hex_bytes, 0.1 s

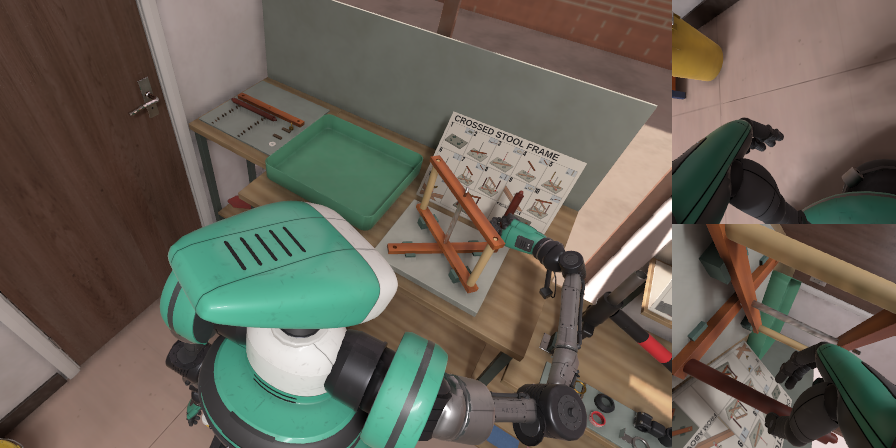R 522 801 726, 21 32 92, -98 4 21, 36, tips 15 21 125, 24 72 125, 6 72 125, -10 40 66, -22 40 58. L -346 1508 428, 44 88 -17, 89 -45 -1, 96, tips 15 12 123, 21 -106 124, 4 -106 125, -13 -107 122, -28 -104 102. Base. Camera 1829, 4 75 66, 100 -6 0

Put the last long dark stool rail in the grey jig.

73380977F85D8468B0A088008008008008008008008008008008008008037FA80E800800800800800800000800800800800800800800800800800800800800800800800800800
